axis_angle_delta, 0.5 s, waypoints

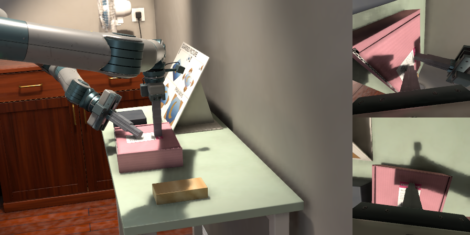R 614 51 72, 0 0 -100, -5 -100 0, 0. L 550 52 76, 66 -60 -45, 54 -2 84, 0. Base. Camera 388 -1498 580, 18 94 -28, 98 -20 -5

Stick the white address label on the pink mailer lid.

right position: 0.1 0.1 -0.4; rotation: 0.78 0.52 0.35 0.2
left position: -2.7 0.2 -0.5; rotation: 0.27 0.94 -0.18 0.8; gripper: 0.0
base: 0.0 0.0 0.0
